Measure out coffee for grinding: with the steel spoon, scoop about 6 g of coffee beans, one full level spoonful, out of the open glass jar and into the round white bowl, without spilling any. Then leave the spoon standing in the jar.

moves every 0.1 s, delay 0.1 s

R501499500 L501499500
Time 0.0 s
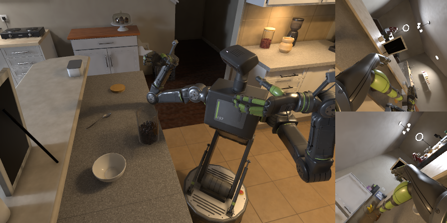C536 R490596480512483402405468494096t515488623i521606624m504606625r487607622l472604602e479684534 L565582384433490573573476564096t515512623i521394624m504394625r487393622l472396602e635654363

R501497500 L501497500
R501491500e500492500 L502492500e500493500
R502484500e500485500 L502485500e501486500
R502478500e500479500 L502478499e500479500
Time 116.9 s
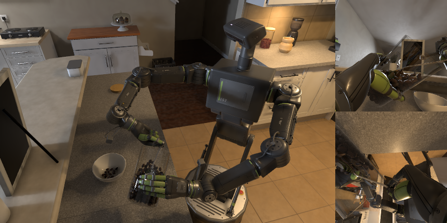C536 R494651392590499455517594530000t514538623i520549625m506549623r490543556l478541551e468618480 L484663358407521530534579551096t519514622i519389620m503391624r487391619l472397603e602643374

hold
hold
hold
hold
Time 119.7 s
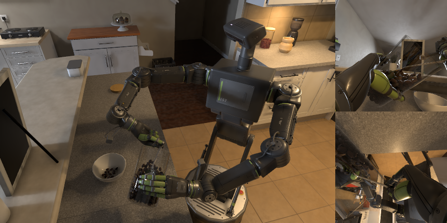C536 R494651392590499455517594530000t514538623i524549625m506549623r490543556l478541551e468618480 L484663358407521530534579551096t519514622i519389620m503391624r487391619l472397603e602643374

Rt504528487
hold
hold
hold
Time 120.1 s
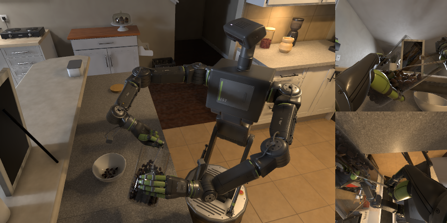C536 R494651392590499455517594530000t514538623i524549625m506549623r490543556l478541551e468618480 L484663358407521530534579551096t519514622i519389620m503391624r487391619l472397603e602643374

hold
Rt502519493i497493497m499490494
Rt501504499i499498500m500497499
Rt500499500i500502501m501501500
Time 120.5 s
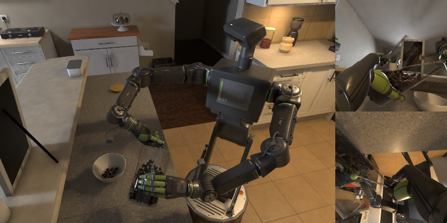C536 R494651392590499455517594530000t514536624i524548625m505549623r490543556l478541551e468618480 L484663358407521530534579551096t519514622i519389620m503391624r487391619l472397603e602643374

Rt500497499i501505501m501504500
Rt500495499i500508500m500508500r500500501l500500501
Rt501485500i501520500m500519501r500500503l500499503
Rt501490501i500517501m500515502r500499504l501497504
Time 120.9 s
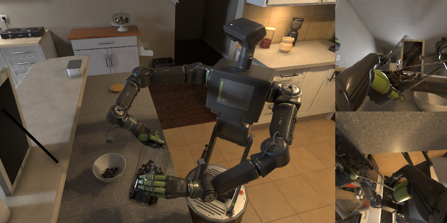C536 R494651392590499455517594530008t514532623i524555626m506555623r490543557l478541551e468618480 L484663358407521530534579551096t519514622i519389620m503391624r487391619l472397603e602643374

Rt501496501i499511500r500498507l501498505
Rl500499503
Ri499500499r499500503l500500502
Rr500500502l500500502
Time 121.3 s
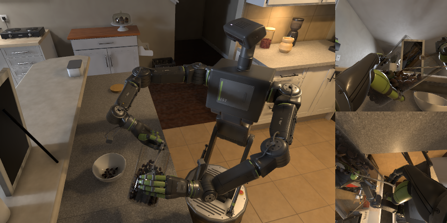C536 R494651392590499455517594530028t515525624i524569626m506568625r490541564l478539556e468618480 L484663358407521530534579551096t518514622i519389620m503391624r487391619l472397603e602643374

Rr500500502
Rl501500502
Rm500501500
Rl500500501
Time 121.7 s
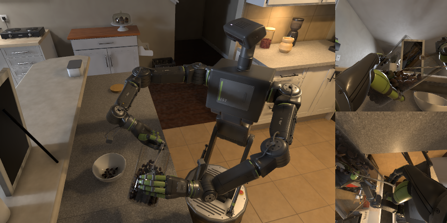C536 R494651392590499455517594530028t515525624i523569625m506568625r490541566l479539559e468618480 L484663358407521530534579551096t518514622i519389620m503391624r487391619l472397603e602643374

hold
R499499503t500490500i500509500m500510500
R490499507t500489500i500511500m500511500
R480499512
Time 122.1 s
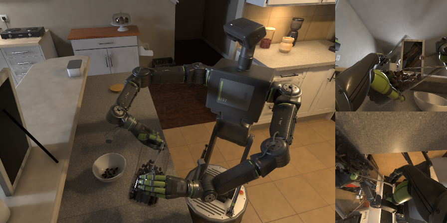C536 R493651393590499456516594530038t515521624i523573625m506574625r490541566l478539559e468618480 L484663358407521530534579551096t518514622i519389620m503391624r487391619l472397603e602643374

R473498515 L503497502
R471495516499502501500 L505497508503501499500
R472489515498507502500 L510498521508504496500
R476482514497512503500 L516498533511506493500
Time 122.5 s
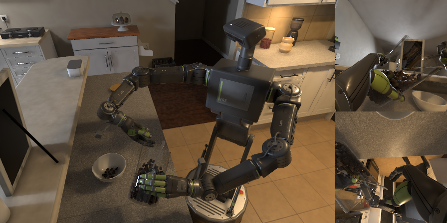C536 R480650398588499453517594529050t515515624i523580625m506579625r490541566l478539559e467619483 L485663360408522532536576554096t518514622i519389620m503391624r487391619l472397603e603643374

R480478514497514503500 L519499539513507492500
R483478512497515503500 L519499541514508492500
R483479510497514503500e500491525 L517500541514508492500
R483480509497514503500 L515501542514508491500e512494495
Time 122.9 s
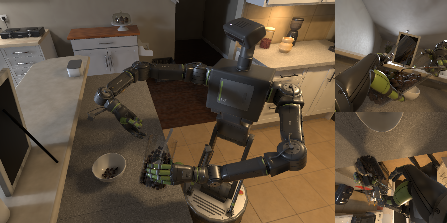C536 R471642403577500436518596521050t515515624i523580625m506579625r490541566l478539559e466617495 L492664377415525546551559562096t518514622i519389620m503391624r487391619l472397603e614641369

R484481509497514503500 L512501545514508491500e505495497
R485482509497513504500 L507501550514508492500e498498500
R488484508498511503500 L502501552513507493500e489499503
R491486506498510502500 L497501552511507493500
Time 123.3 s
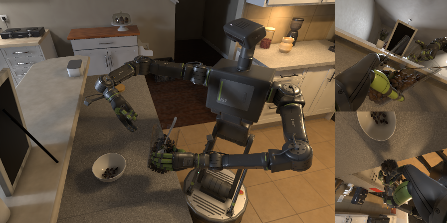C536 R462635406563501422516598514050t515515624i523580625m506579625r490541566l478539559e466614506 L496666397424524560565538566096t517514622i519389620m503391624r487391619l472397603e617639367

R494489504498508502500 L492502552510506493500
R495491503498506502500 L488502550509505494500
R497494502499505502500 L485501550508505495500
R499495501500504502500 L483501550508505496500
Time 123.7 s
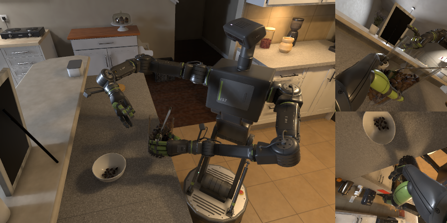C536 R458631407554500416515598510050t515515624i523580625m506579625r490541566l478539559e467614512 L492668420432522570573521565096t517514622i519389620m503390624r487390619l472397603e608638370

R500495501499504502500 L482501549507504496500
R500496501499503501500 L482503547507503496500
R501496501499503501500 L483505544506503496500e473517523
R501497501 L485508538505503497500e482532523
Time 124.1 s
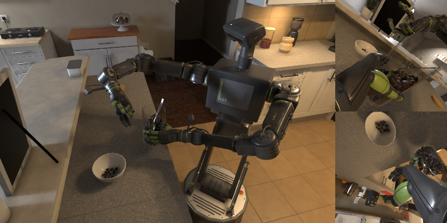C536 R457630408549500413514599508050t515515624i523580625m506579625r490541566l478539559e467614514 L484669441438518576578509562096t517514623i519389620m503390624r487390619l472396603e593638379

R502498501500502501500 L488513529e489538523
R502498500 L491516518501500500500e492530520
L495515510501500500500
L498510506
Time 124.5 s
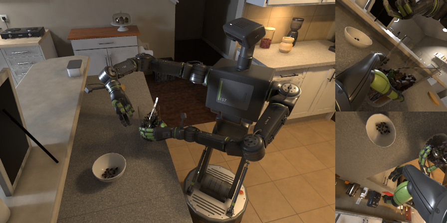C536 R457630408547501412513599507050t515515624i523580625m506579625r490541566l478539559e468614515 L478676452440516578579505561096t517514623i519389620m503390624r487390619l472396603e588652388

L500503503
hold
hold
L502497500
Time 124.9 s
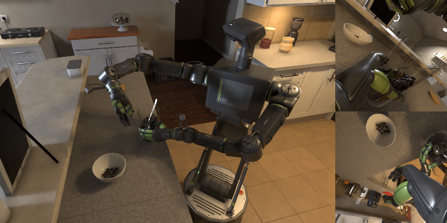C536 R457629407547501412513599507050t515515624i523580625m506579625r490541566l478539559e468614515 L477679453440516578580505560096t517514623i519389620m503390624r487390619l472396603e587655390

hold
hold
hold
hold
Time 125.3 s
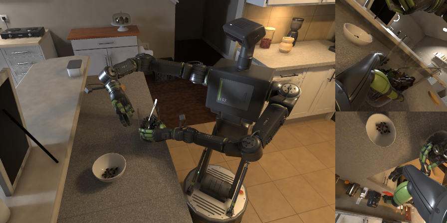C536 R457629408547501412513599507050t515515624i523580625m506579625r490541566l478539559e468614515 L477679453440516578580504560096t517514623i519389620m503390624r487390619l472396603e587655390

hold
hold
hold
hold
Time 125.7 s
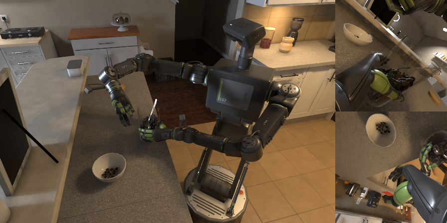C536 R457630408547501412513599507050t515515624i523580625m506579625r490541566l478539559e468614515 L477679453440516578580505560096t517514623i519389620m503390624r487390619l472396603e587655390

hold
hold
hold
hold
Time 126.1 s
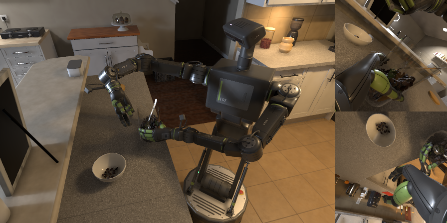C536 R457630408547501412513599507050t515515624i523580625m506579625r490541566l478539559e468614515 L477679453440516578580505560096t517514623i519389620m503390624r487390619l472396603e587655390

hold
hold
hold
hold
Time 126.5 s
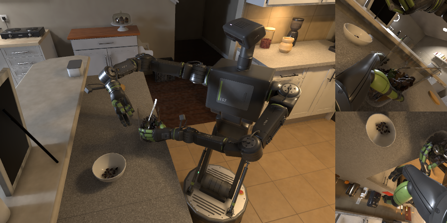C536 R457630408547501412513599507050t515515624i523580625m506579625r490541566l478539559e468614515 L477679453440516578580504560096t517514623i519389620m503390624r487390619l472396603e587655390

hold
hold
hold
hold
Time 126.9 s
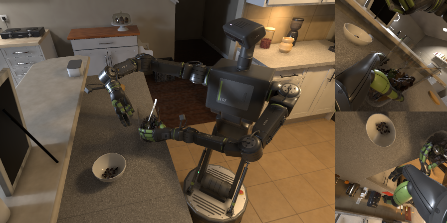C536 R457630408547501412513599507050t515515624i523580625m506579625r490541566l478539559e468614515 L477679453440516578580504560096t517514623i519389620m503390624r487390619l472396603e587655390

hold
hold
hold
hold
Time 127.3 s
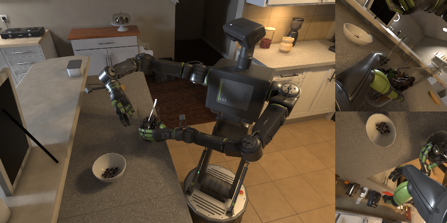C536 R457630408547501412513599507050t515515624i523580625m506579625r490541566l478539559e468614515 L477679453440516578580504560096t517514623i519389620m503390624r487390619l472396603e587655390

hold
hold
hold
hold
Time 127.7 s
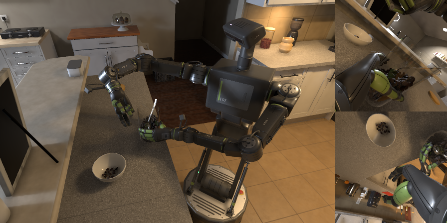C536 R457630408547501412513599507050t515515624i523580625m506579625r490541566l478539559e468614515 L477679453440516578580504560096t517514623i519389620m503390624r487390619l472396603e587655390

hold
hold
hold
hold
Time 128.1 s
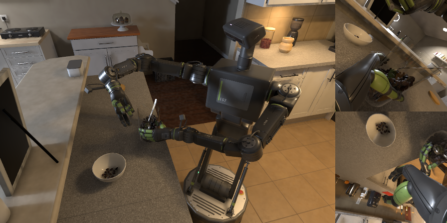C536 R457630408547501412513599507050t515515624i523580625m506579625r490541566l478539559e468614515 L477679453440516578580504560096t517514623i519389620m503390624r487390619l472396603e587655390

hold
hold
hold
hold
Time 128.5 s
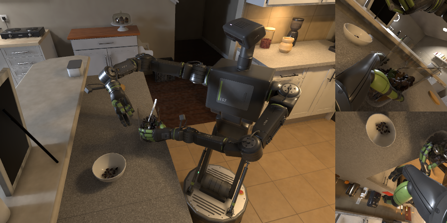C536 R457630408547501412513599507050t515515624i523580625m506579625r490541566l478539559e468614515 L477679453440516578580504560096t517514623i519389620m503390624r487390619l472396603e587655390

hold
hold
hold
hold
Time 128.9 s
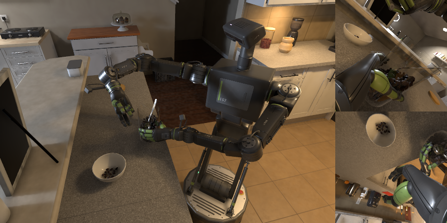C536 R457630408547501412513599507050t515515624i523580625m506579625r490541566l478539559e468614515 L477679453440516578580505560096t517514623i519389620m503390624r487390619l472396603e587655390

hold
hold
hold
hold
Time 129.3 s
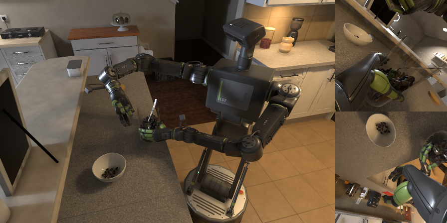C536 R457630408547501412513599507050t515515624i523580625m506579625r490541566l478539559e468614515 L477679453440516578580504560096t517514623i519389620m503390624r487390619l472396603e587655390

hold
hold
hold
hold
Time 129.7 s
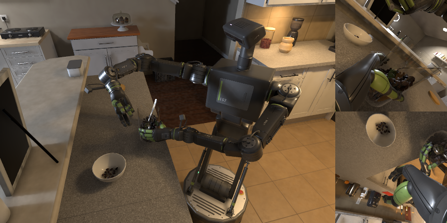C536 R457630408547501412513599507050t515515624i523580625m506579625r490541566l478539559e468614515 L477679453440516578580504560096t517514623i519389620m503390624r487390619l472396603e587655390

hold
hold
hold
hold
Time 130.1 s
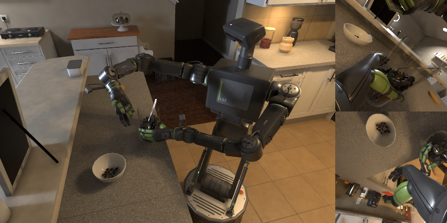C536 R457630408547501412513599507050t515515624i523580625m506579625r490541566l478539559e468614515 L477679453440516578580504560096t517514623i519389620m503390624r487390619l472396603e587655390

hold
hold
hold
L502498500
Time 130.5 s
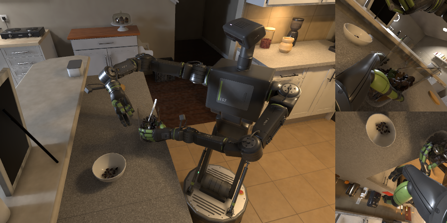C536 R457630408547501412513599507050t515515624i523580625m506579625r490541566l478539559e468614515 L477679453440516578580504560096t517514623i519389620m503390624r487390619l472396603e587655390

L502500500
L502502500
L502503500
L502503501
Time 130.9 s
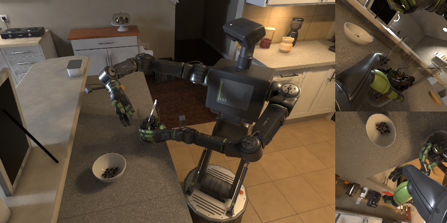C536 R457630408547501412513599507050t515515624i523580625m506579625r490541566l478539559e468614515 L477680453440516578580505560096t517514623i519389620m503390624r487390619l472396603e587656391

L502503501
L502503501500500500500
L502503500
L502503500
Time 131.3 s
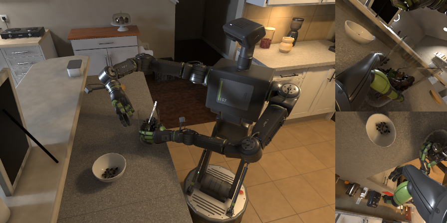C536 R457629408547501412513599507050t515515624i523580625m506579625r490541566l478539559e468614515 L477683453440516578580504560096t517514623i519389620m503390624r487390619l472396603e588659392

L501503500
L502504500
L502496501t498447502m501517502
L502496501
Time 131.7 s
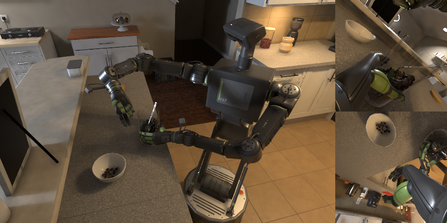C536 R457629408547501412513599507050t515515624i523580625m506579625r490541566l478539559e468614515 L477684453440516578579505561096t519513623i520389620m504390624r488390619l472397603e588661393

hold
hold
hold
hold
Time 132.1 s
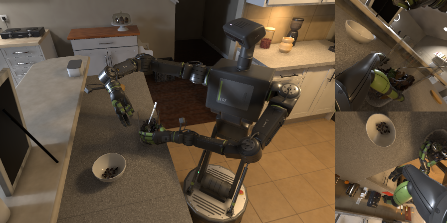C536 R457630407547501412513599507050t515515624i523580625m506579625r490541566l478539559e468614515 L477683453440516578580504560096t518513623i519389620m503390624r487390619l472397603e588660392

hold
L501499501t498473504i501512504m500509501r500502501l500501501
Lt501500500i500500501m500500501r501500500l500500501
L502498501t500502499i500498499m500498499r500498499l500498499
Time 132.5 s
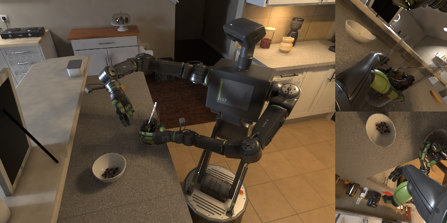C536 R457629408547501412513599507050t515515624i523580625m506579625r490541566l478539559e468614515 L477683453440516578579504561096t518514622i519388620m503390624r487390619l472396603e588660392

Lt500504497i500497497m500496497r500496497
Lt500507495i501491492m501493493r500489493l499487490
Lt501516490i502484487m501489491r500490493l499484486
Lt499512493i501490493m501489492r500491494l499487489
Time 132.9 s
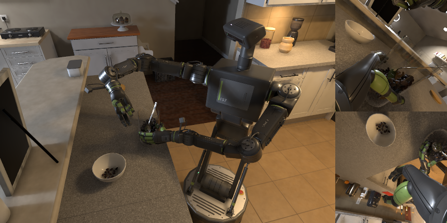C536 R457629408547501412513599507050t515515624i523580625m506579625r490541566l478539559e468614515 L477683453440516578580504560096t518520619i520380614m504384619r487382614l471389598e588659392

Lt497507495i501499500m500493495r500495497
hold
hold
L504497497t500505495i500495496m500494495r500493494l499495494
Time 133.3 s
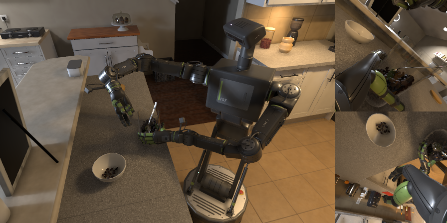C536 R457629408547501412513599507050t515515624i523580625m506579625r490541566l478539559e468614515 L477683453440516578580504560096t515530612i521376612m504375613r487376610l470380589e588659392

L509494490
L513490483t500504496
L516487478t500502498
L518481476e514479478
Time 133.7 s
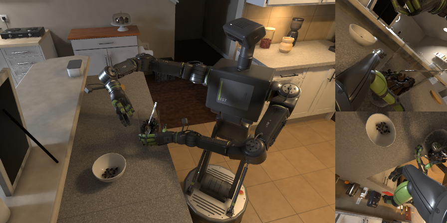C536 R457629408547501412513599507050t515515624i523580625m506579625r490541566l478539559e468614515 L481681448440516578579504561096t515535607i521370607m504369608r487369604l469375584e591657388

L519474475t500501499e511463475
L519469475e513457475
L520468475
L519469477
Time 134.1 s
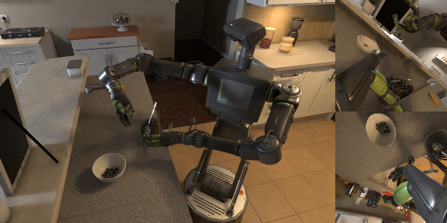C536 R457630407547501412513599507050t515515624i523580625m506579625r490541566l478539559e468614515 L488670437439516578579504561096t515536606i521370607m504369608r487369604l469375583e597644378

L516473481
L512478485
L509486491500500500500
L505492495
